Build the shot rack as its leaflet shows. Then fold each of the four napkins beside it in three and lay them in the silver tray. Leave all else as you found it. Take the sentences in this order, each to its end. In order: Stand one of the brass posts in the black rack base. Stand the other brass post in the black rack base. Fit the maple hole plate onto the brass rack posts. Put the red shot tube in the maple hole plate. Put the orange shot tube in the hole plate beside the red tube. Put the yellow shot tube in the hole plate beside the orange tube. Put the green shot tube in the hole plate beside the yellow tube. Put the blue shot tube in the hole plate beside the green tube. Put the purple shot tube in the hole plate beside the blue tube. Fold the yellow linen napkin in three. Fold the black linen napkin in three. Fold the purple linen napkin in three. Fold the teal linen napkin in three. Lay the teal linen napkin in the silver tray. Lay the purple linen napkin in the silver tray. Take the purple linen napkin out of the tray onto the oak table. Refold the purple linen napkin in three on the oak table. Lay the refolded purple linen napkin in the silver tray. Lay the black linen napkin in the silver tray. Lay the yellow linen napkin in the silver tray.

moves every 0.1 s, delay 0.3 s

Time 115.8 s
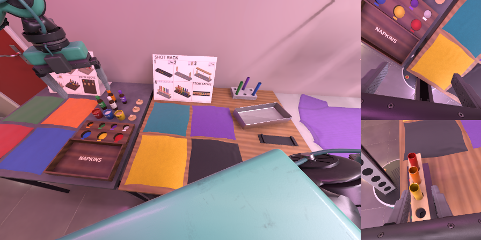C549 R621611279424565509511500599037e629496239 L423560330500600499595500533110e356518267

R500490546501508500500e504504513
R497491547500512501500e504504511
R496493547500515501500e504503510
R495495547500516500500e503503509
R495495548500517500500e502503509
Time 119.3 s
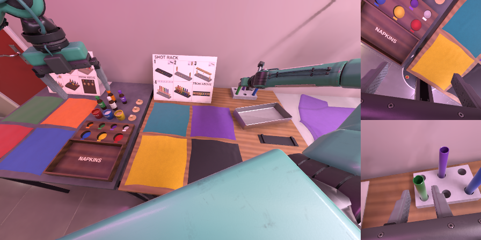C550 R604618426509563577599499489037e632534310 L423560329500600499595500533110e356518266

R499502503
hold
hold
hold
hold
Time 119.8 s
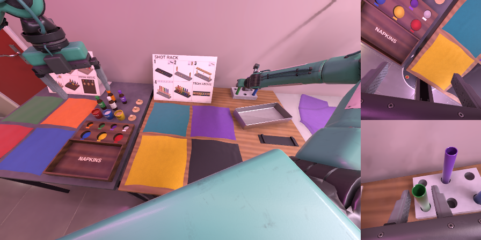C550 R604624433509563577599499489037e626535319 L423560329500600499595500533110e356518265

hold
R500497498
hold
R500498498
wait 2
R500498499500500500496
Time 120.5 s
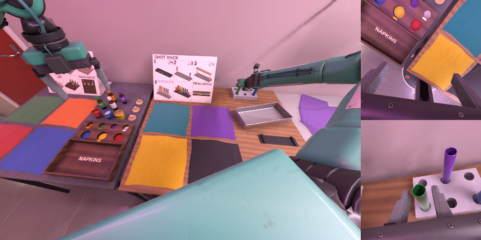C550 R604624432509563577599499489037e626535319 L423560329500600499595500533110e356518266

hold
R499498499500500500496
R499498498
R500498498500500500496
hold
R500498499500500500496
